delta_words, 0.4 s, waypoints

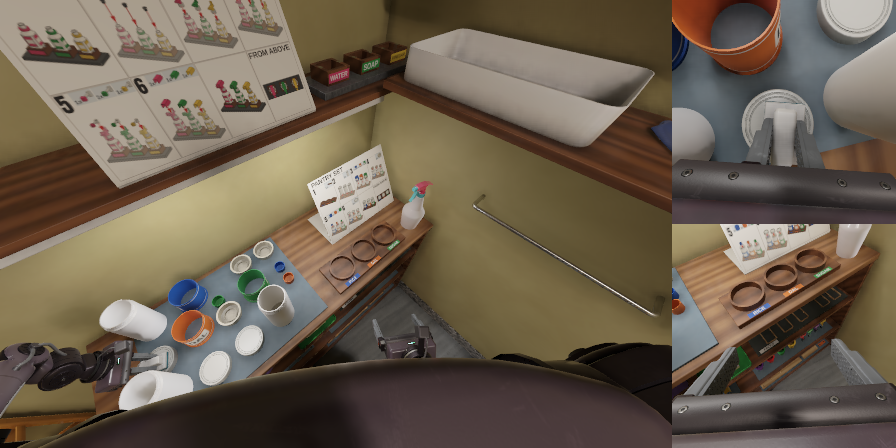R 168 671 163, -10 62 78, 99 0 13, 104. L -568 807 77, 32 94 14, 39 0 -92, 23. Base. Head -7 53. Camera 1648, 0 80 61, 100 0 0

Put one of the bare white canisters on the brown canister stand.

R right 0 L right 5 down 3 away 15 tipaway 0 close 6 B500500500
